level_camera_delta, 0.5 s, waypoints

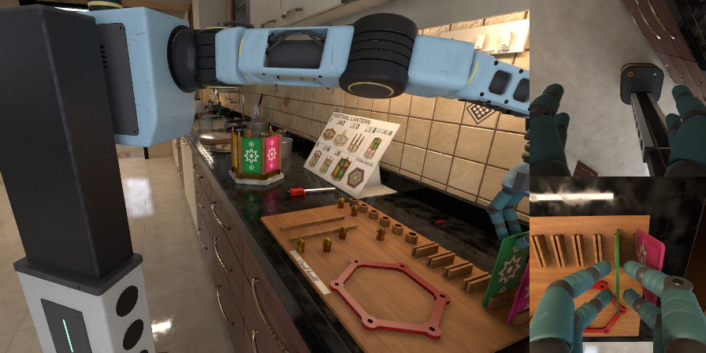R 454 260 447, -1 100 0, 35 0 -94, 12, tips 19 -14 131, 19 14 131, -19 14 131, -19 -14 131. L -440 56 1023, 0 100 0, 95 0 -32, 112, tips 19 66 131, 19 -66 131, -19 -66 131, -19 66 131. Base. Camera 415, 0 32 95, 100 -1 0

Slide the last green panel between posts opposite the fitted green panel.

R500500500500500500489t500509500i500491500m500492500r500509500 L500500500500500500500 B500500500
